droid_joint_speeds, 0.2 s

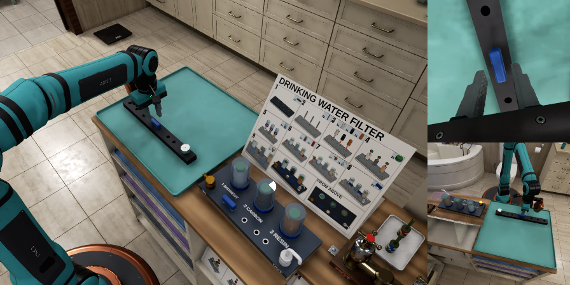R joints -8 -2 111 0 72 -67, 612 74 81, -1 -1 -100, -97 26 0, 32. Camera 48 -571 844, 55 38 -74, 54 -84 -3

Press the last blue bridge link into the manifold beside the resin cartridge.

[0.00, 0.01, 0.00, 0.00, 0.00, 0.00, 0.71]
